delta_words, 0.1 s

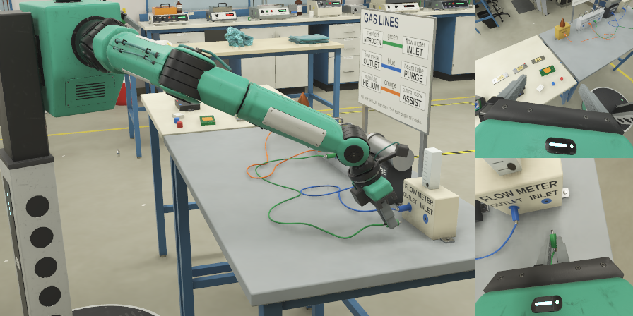R 323 554 1252, 45 89 12, 25 0 -97, 12. L -426 238 2404, 78 59 -20, -38 20 -90, 110. Base. Camera 602, -1 30 95, 100 3 0

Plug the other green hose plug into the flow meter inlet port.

R right 25 down 3 away 8 close 12 L right 0 B500500500
